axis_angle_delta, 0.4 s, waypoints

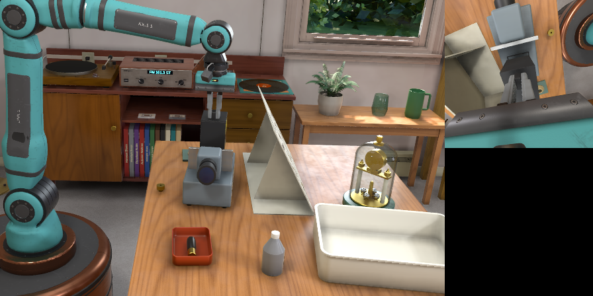R 624 137 232, 0 0 -100, -96 -26 0, 12. Camera 1094 -1246 725, -28 88 -38, 95 32 5

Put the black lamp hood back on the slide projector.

position: 0.0 0.0 -1.3; rotation: 0.95 0.26 0.16 0.1; gripper: 0.0
